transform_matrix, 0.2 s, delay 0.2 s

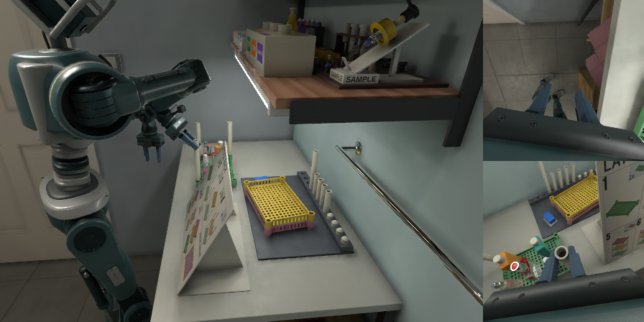R 419 5 201, 52 -52 -68, -71 -71 0, 20. L 331 270 62, 0 0 -100, 70 -71 0, 46. Base. Camera -89 -990 670, 53 73 -44, 81 -59 0
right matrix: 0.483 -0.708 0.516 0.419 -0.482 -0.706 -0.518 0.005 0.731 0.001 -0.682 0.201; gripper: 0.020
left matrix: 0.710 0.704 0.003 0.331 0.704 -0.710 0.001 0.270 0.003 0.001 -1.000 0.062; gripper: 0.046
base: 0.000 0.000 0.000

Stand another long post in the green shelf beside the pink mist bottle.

right matrix: 0.483 -0.707 0.517 0.419 -0.481 -0.707 -0.518 0.006 0.731 0.002 -0.682 0.181; gripper: 0.000
